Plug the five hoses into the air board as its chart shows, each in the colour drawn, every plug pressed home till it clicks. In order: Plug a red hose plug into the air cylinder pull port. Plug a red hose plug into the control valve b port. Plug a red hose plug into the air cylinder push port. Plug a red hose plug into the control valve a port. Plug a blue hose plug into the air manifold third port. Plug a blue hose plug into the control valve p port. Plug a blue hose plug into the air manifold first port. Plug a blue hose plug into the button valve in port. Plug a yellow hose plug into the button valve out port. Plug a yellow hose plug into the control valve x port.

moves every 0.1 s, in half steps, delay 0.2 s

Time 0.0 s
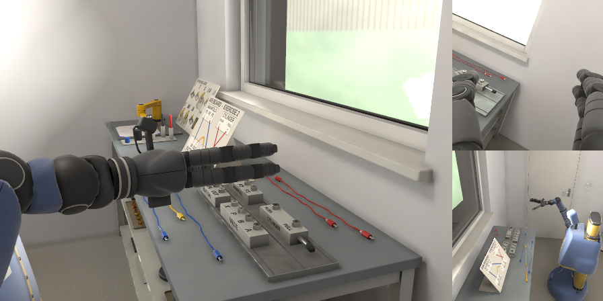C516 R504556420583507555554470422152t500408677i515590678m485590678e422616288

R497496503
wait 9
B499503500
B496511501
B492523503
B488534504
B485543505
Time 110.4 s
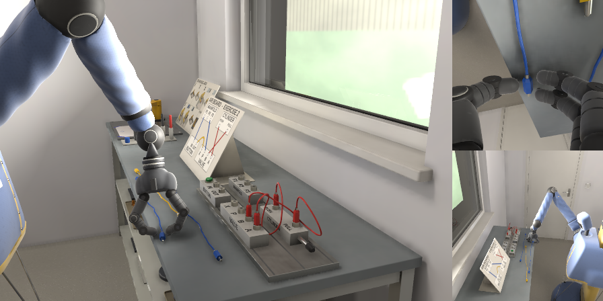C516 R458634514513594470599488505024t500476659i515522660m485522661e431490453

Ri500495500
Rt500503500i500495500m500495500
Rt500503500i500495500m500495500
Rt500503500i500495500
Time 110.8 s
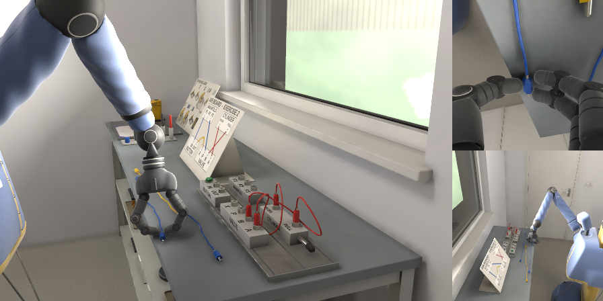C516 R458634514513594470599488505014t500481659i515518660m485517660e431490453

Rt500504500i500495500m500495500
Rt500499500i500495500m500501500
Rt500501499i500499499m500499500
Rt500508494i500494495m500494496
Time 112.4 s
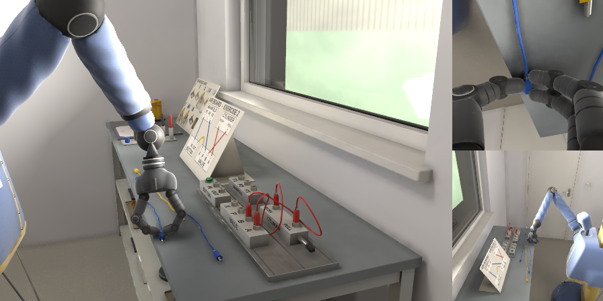C516 R458634514513594470599488505005t500484659i515511660m485513660e431490453

R498442505
R498430514504502498500e464468483
R498430543513508494500e467474480
R499436575524514489500t500513491m500488493e477486479
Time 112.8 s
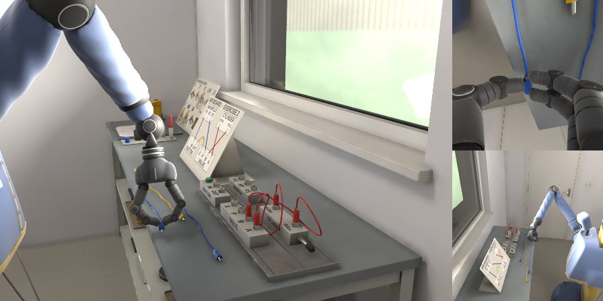C516 R458625515513595470599488505005t500484659i515511660m485513660e427486452

R498452597531520486500t500514490i500490494m500487493e492500477
R499464608536522483500t500516489i500489493m500486492e504510480
R498472615541524484500t500518487i500487492m500484490e512516483
R497474618543524483500m500483490e516518491
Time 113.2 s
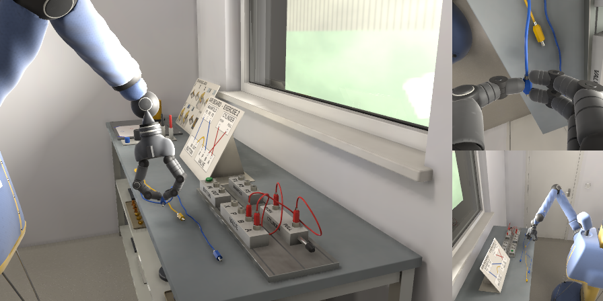C516 R458613532519597486597480490005t500484659i515511660m485513660e421482448

R498476615540522482500e518518501
R503476613540522482500e521518508
R522470606542524481500e523520507
R548464595545524482500e524524500
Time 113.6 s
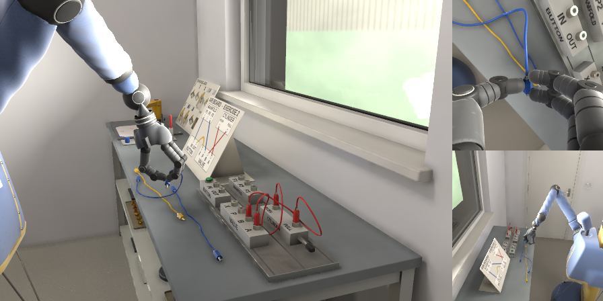C516 R458608558531594510591473467005t500484659i515510660m485513660e424484449

R575460565545524482500e523532474
R596460531542524481500e526544446
R606462502542524481500e524554427
R609464488544522480500e523560419
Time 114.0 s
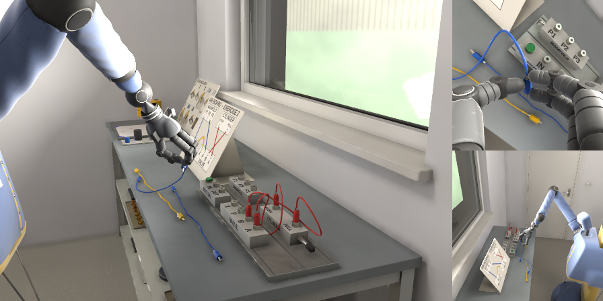C516 R471600575547583530579476443005t500484659i515510660m485513660e428487450

R611464483543524478500e523564421
R612464480541524479500e524568432
R613470482541524479500e527572439
R610482481541524479500e532578450
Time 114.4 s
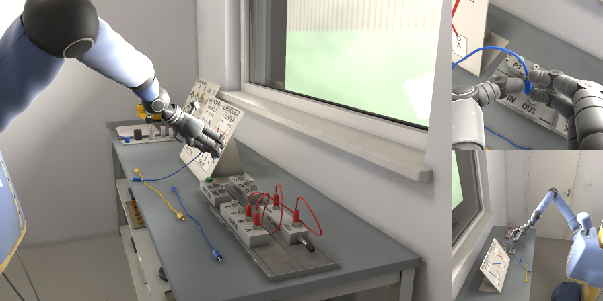C516 R495592573563565543565487425005t500484659i515510660m485513660e432498436

R598516484539524480500e543590463
R579550486537522481500e549602473
R544572491526516486500t500520487i500485491m500482491
R514578496517510490500
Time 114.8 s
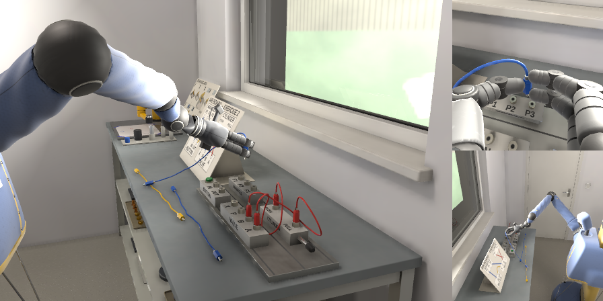C516 R518591570578543546550503414005t500484659i515510660m485513660e439512427

R498564501
R496550500t500519488m500483491
R496526500i500486491e508520499
R496510502502500499500t500515490i500488493m500486493
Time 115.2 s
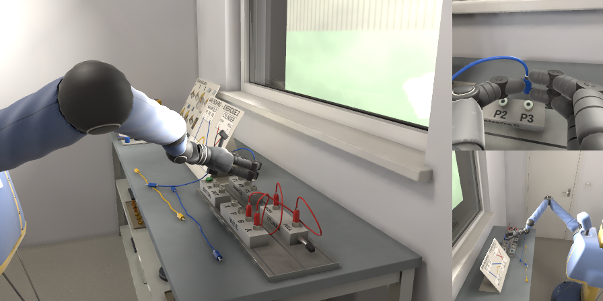C516 R522606569583533545545509411004t500485659i515510661m485513661e447528426

hold
hold
R496502502490500502500t500516490
R496508500481500506500
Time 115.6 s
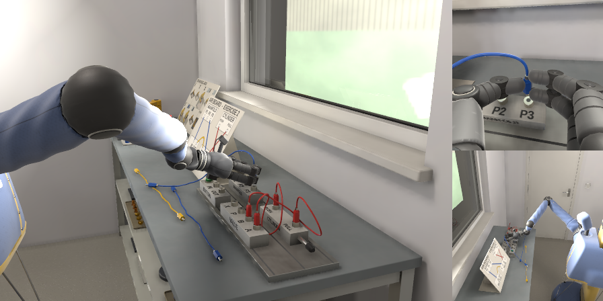C516 R522608569583533546545510411004t500485660i515510661m485513661e448530426

R496508502t500517489i500487492m500485492
R498508501495500502500t500518488i500486491m500483491
R501510502
R504508505t500516490i500488492m500485493
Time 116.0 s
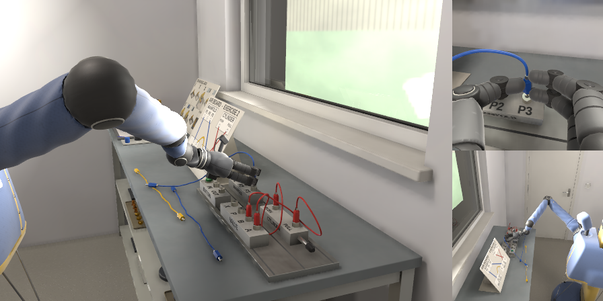C516 R522610568582538543545504411004t500485660i515510661m485513661e448527429

R502510504
R497512503t500518488i500486491m500484492
R496514502t500519487i500485490m500482491
Rt500521485i500484489m500481490
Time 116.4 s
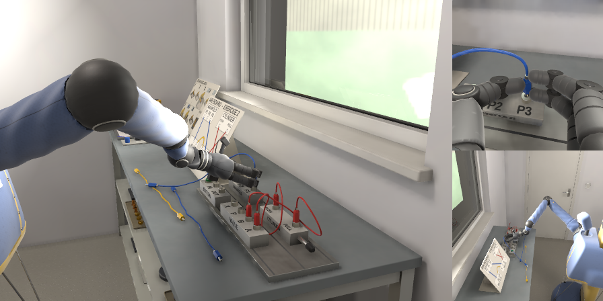C516 R523612569582539543545504411004t500485660i515510661m485513661e448528430

Ri500484489
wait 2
R498508501
R498502501
hold
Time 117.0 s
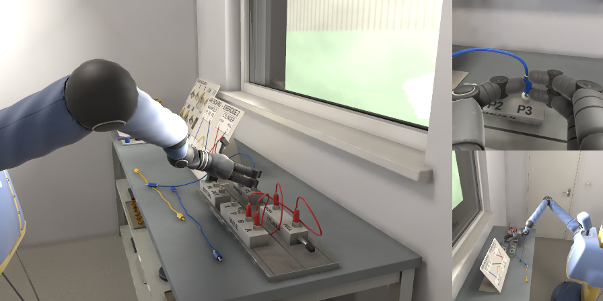C516 R522612569582538543545504411004t500485660i515510661m485513661e448528430

hold
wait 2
R499502503
R498500501
hold
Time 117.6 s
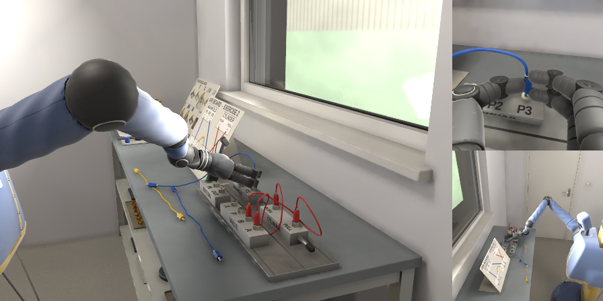C516 R522612569582539543545504411004t500485660i515510661m485513661e448528430

R498498501
R496498500
hold
R496502502t500518488i500486491m500483491
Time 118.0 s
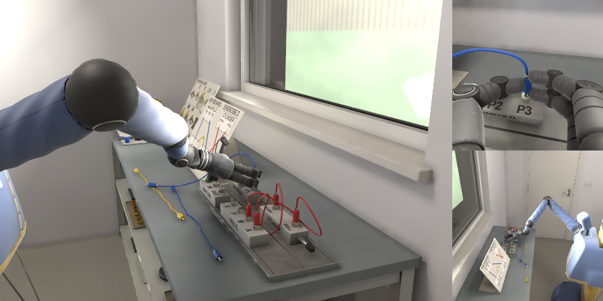C516 R522612569581539543545504411004t500485660i515510661m485513661e448528430

Rt500516490i500488492m500485493
Rt500517489i500487491m500484492
Rt500519488i500486491m500483491
R498500505t500520486i500484489m500481490
Rt500521485m500481489
R496500506m500480489
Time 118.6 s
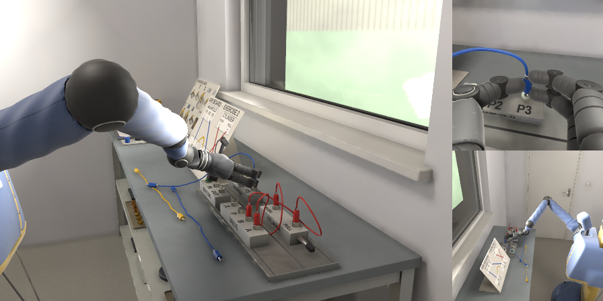C516 R522612568582539543545504411004t500485660i515510661m485513661e448528430

R500496504t500520486m500481490
R500494500t500517489i500487491m500484492
R497498499t500516490i500488492m500485493
R497502499
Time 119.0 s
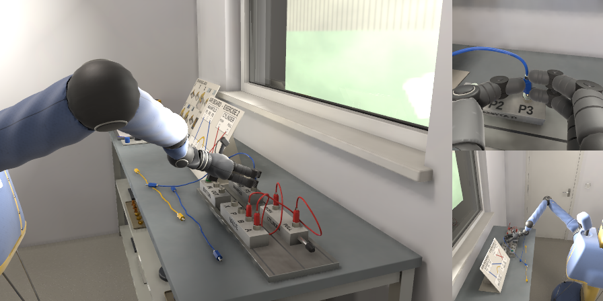C516 R522612569582539543545504411004t500485660i515510662m485513661e449528431

R498504501
R498504501t500517489i500487491m500484492
R498506501t500519488i500485490m500483491
R498506501t500520486i500484489m500481490
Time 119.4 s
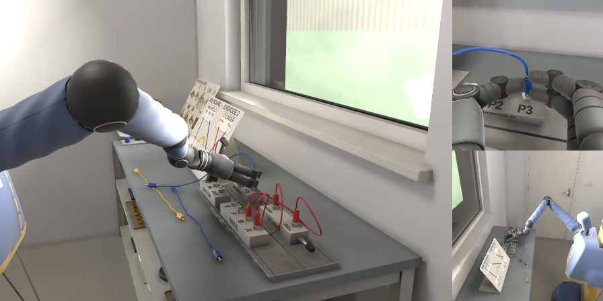C516 R522612569581539543545504411004t500485660i515510662m485513661e449528430

R498506501500502500500t500521485i500483488m500480489
R498508501
R499508503500500500500
R498508501
